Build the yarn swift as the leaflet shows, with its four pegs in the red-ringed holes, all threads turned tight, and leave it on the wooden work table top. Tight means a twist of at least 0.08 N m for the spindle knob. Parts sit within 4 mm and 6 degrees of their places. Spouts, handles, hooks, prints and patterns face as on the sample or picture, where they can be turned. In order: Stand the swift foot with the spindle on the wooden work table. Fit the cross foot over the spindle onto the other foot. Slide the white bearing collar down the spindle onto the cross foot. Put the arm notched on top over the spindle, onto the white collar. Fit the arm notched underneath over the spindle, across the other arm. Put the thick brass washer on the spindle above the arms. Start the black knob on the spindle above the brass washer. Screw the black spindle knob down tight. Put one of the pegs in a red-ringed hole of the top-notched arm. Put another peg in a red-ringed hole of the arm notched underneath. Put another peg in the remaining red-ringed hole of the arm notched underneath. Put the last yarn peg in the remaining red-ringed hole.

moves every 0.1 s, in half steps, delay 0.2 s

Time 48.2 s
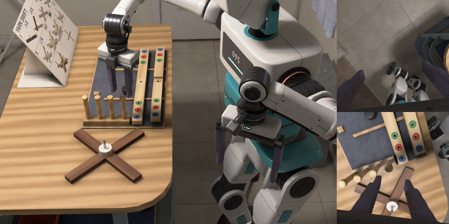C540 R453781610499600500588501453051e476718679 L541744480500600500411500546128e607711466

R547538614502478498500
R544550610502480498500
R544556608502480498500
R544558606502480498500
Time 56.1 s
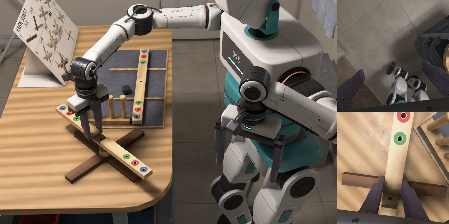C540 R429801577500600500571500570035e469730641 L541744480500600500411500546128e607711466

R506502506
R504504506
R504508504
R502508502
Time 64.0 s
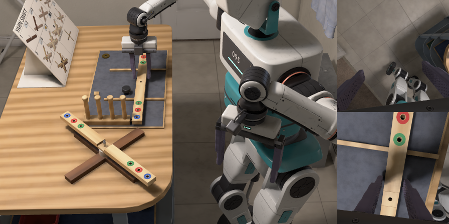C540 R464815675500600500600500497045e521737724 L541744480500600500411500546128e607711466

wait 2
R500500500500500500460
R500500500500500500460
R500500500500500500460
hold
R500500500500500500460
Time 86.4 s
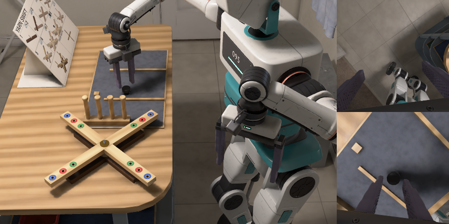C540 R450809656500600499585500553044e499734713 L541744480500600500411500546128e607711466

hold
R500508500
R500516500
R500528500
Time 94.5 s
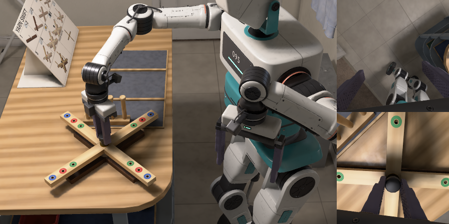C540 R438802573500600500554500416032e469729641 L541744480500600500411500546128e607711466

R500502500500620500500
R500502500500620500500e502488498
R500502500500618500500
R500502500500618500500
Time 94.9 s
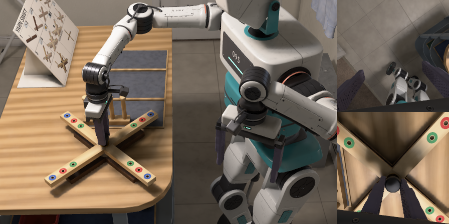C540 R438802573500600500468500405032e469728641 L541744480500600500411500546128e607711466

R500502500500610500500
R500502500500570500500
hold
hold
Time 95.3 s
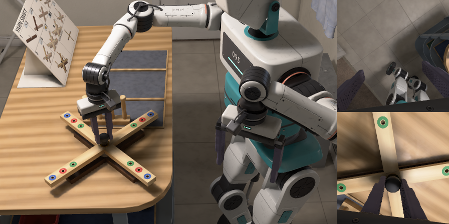C540 R438802573500600500407500464032e470726640 L541744480500600500411500546128e607711466

hold
R500502500500498500512
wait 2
R500502500500488500500
R498500500500450500500
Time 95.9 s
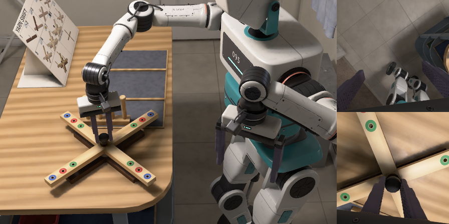C540 R438802573500600500403500474032e470726640 L541744480500600500411500546128e607711466

R500498500500412500500
R500498500500392500500
R500500500500388500500
R500500500500386500500
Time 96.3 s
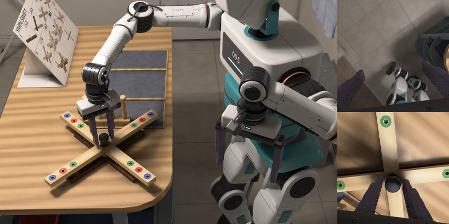C540 R438802573500600500418500442044e470727640 L541744480500600500411500546128e607711466

R500500500500386500500
R500500500500386500500
R498500500500386500500
R498500500500388500500
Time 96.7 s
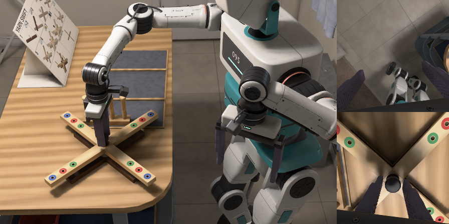C540 R438802573500600500490500400044e469729641 L541744480500600500411500546128e607711466

R500500500500388500500
R502500500500386500500
R500500500500386500500
R500500500500386500500
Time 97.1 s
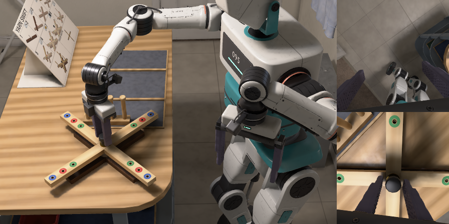C540 R438802573500600500569500427044e469730641 L541744480500600500411500546128e607711466

R500500500500386500500e500496500
R500500500500386500500
R500500500500386500500
R500502500500386500500
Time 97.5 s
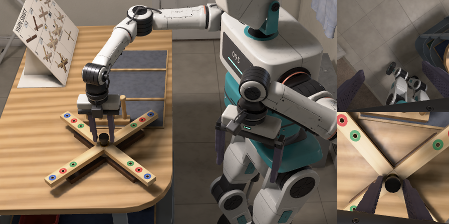C540 R438802573500600500600500505044e469730641 L541744480500600500411500546128e607711466

R500500500500386500500
R500500500500388500500
R500500500500388500500
R500500500502386500500
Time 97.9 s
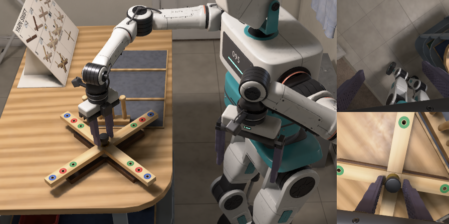C540 R438802573500600500561500579044e469731641 L541744480500600500411500546128e607711466

R500500500502386500500
R500500500500386500500
R500500500500394500500
R500500500500434500500
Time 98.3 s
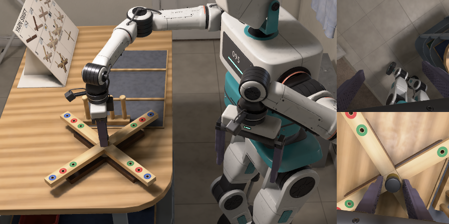C540 R438803573500600500480500598044e469732641 L541744480500600500411500546128e607711466

hold
hold
R500500500500500500500
hold
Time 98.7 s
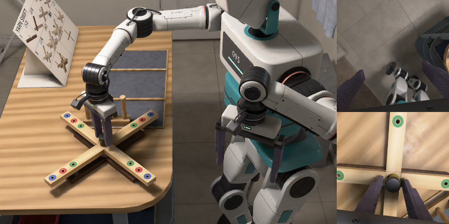C540 R438802573500600500435500576044e469733641 L541744480500600500411500546128e607711466

hold
R500500500500502500481
hold
R500502500500502500500
R500502500500510500500
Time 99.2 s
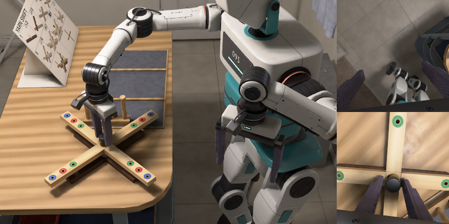C540 R438802573500600500435500576044e469733641 L541744480500600500411500546128e607711466

R500502500500550500500
R500502500500592500500
R500502500500612500500
R500502500500616500490e500494496
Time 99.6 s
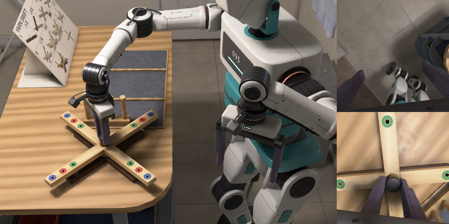C540 R438802573500600500457500590032e469733641 L541744480500600500411500546128e607711466

R500502500500618500500
R500502500500620500500
R500502500500620500500
R500502500500618500500
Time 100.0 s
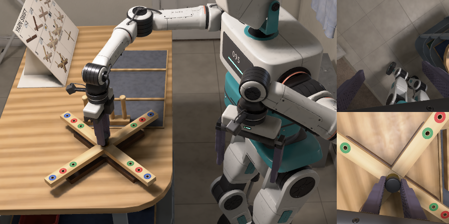C540 R438803573500600500542500591032e469732641 L541744480500600500411500546128e607711466

R500502500500618500500
R500502500500618500500
R500502500500620500500e502490502
R500502500500620500500
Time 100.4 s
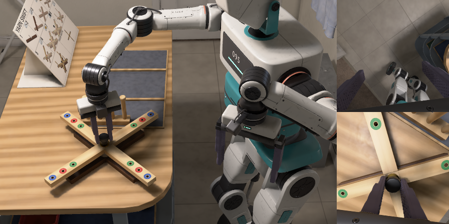C540 R438803573500600500597500523032e469731641 L541744480500600500411500546128e607711466

R500502500500618500500
R500502500500618500500
R500502500500618500500
R500502500500620500500
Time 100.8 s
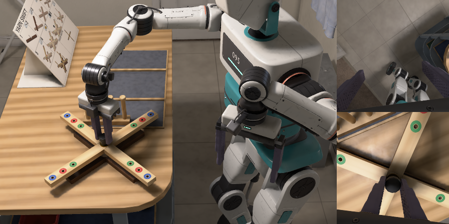C540 R438803573500600500579500438032e469730641 L541744480500600500411500546128e607711467

R500502500500620500500
R500502500500618500500
R500502500500618500500
R500502500500618500500
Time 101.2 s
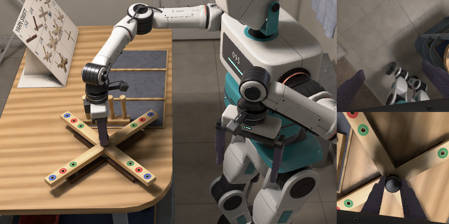C540 R438803573500600500500500400032e469729641 L541744480500600500411500546128e607711467

R500502500500620500500
R500502500500620500500
R500502500500618500500
R500502500502610500500e502490494
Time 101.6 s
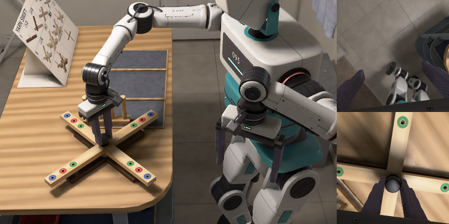C540 R438803573500600500422500438032e469728641 L541744480500600500411500546128e607711467

R500502500502570500500
R500500500500524500500
hold
hold
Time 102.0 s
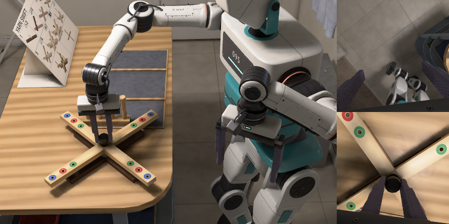C540 R438803573500600500400500497032e470726640 L541744480500600500411500546128e607711466

R500500500500498500512
hold
R500500500500498500500
R500500500500490500500
R500500500500450500500
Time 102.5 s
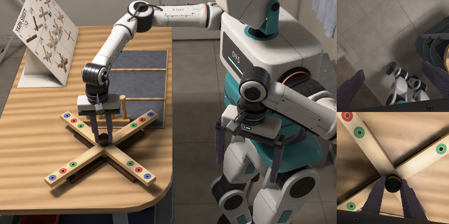C540 R438803573500600500400500496032e470726640 L541744480500600500411500546128e607711466

R500500500500408500500
R500500500500388500500
R500500500500384500500
R498500500500382500500
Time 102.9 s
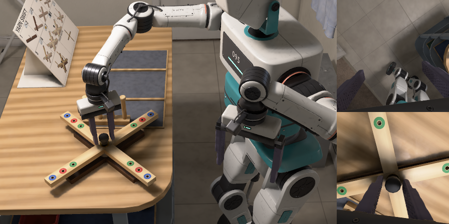C540 R438803573500600500413500451044e470727640 L541744480500600500411500546128e607711466

R498500500500380500500
R500500500500380500500
R500500500500382500500
R500500500500382500500
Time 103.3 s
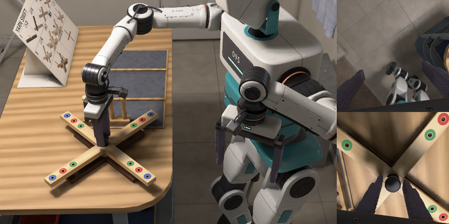C540 R438803573500600500484500401044e469729640 L541744480500600500411500546128e607711466

R500500500500382500500
R500500500500382500500
R500500500500382500500
R500500500500380500500e500498500
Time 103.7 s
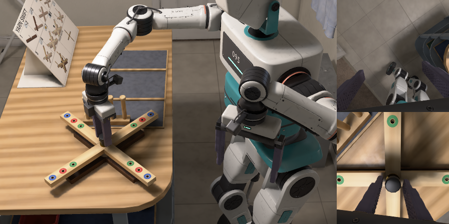C540 R438803573500600500567500426044e469730641 L541744480500600500411500546128e607711466

R500500500500380500500
R500500500500382500500
R500500502500382498500
R500500502500382498500
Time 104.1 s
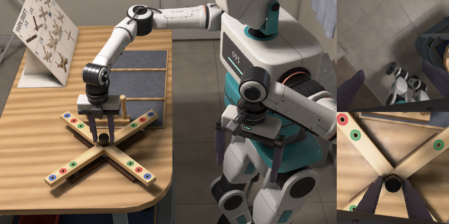C540 R438803572500600500600500507044e469730641 L541744480500600500411500546128e607711466

R500500500500382500500
R500500498500382500500
R500500500500382500500
R500500500500380500500
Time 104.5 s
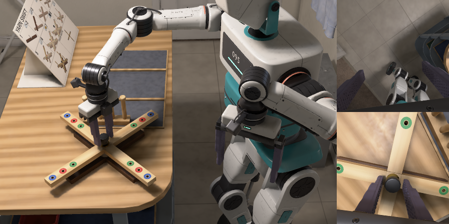C540 R438803573500600500557500582044e469732641 L541744480500600500411500546128e607711466

R500500500500380500500
R500500500500382500500
R500500500500390500500
R500500500500432500500
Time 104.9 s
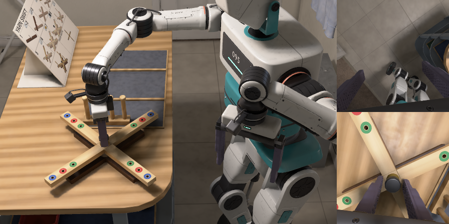C540 R438803573500600500471500596044e469733641 L541744480500600500411500546128e607711466

R500502500500476500500
hold
R500500500
R500500500500500500481
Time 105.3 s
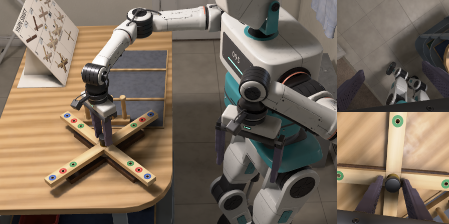C540 R438803573500600500435500576044e469733641 L541744480500600500411500546128e607711466

R500500500500502500500
hold
R500500500500502500500
R500502500500510500500
R500502500500550500500
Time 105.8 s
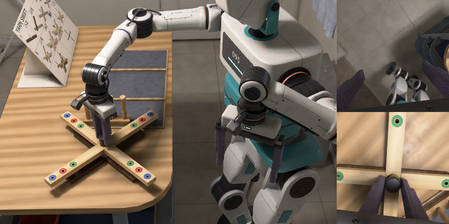C540 R438803573500600500436500576033e469733641 L541744480500600500411500546128e607711466

R500502500500592500500e500490498
R500502500500612500500
R500502500500618500490
R500502500500618500500
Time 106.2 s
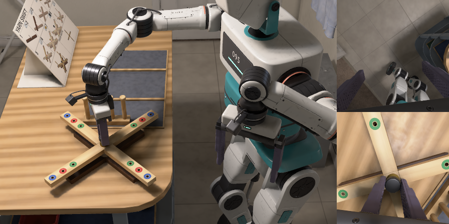C540 R438803573500600500477500597032e469732641 L541744480500600500411500546128e607711466

R500502500500618500500
R500502500500618500500
R500502500500620500500
R500502500500620500500
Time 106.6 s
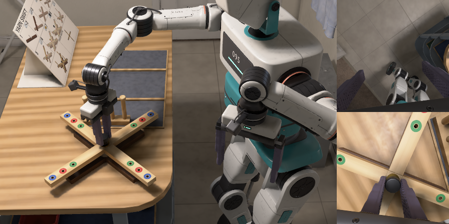C540 R438803573500600500562500579032e469731641 L541744480500600500411500546128e607711466

R500502500500618500500
R500502500500618500500
R500502500500618500500
R500502500500620500500
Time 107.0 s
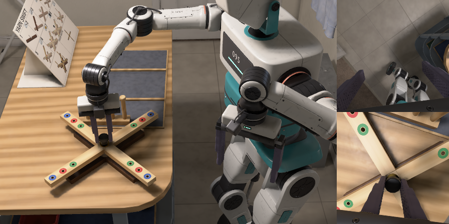C540 R438803573500600500600500501032e469731641 L541744480500600500411500546128e607711466

R500502500500620500500e500490496
R500502500500618500500
R500502500500618500500
R500502500500620500500
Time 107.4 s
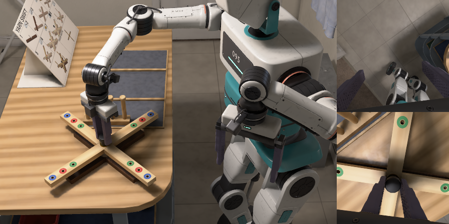C540 R438803573500600500563500422032e469730641 L541744480500600500411500546128e607711466

R500502500500620500500
R500502500500618500500
R500502500500618500500
R500500500500618500500
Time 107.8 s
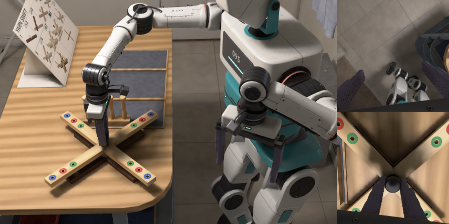C540 R438803573500600500478500403032e469729641 L541744480500600500411500546128e607711466

R500500500500618500500
R500500500500620500500
R500500500500612500500e502488496
R500500500500568500500
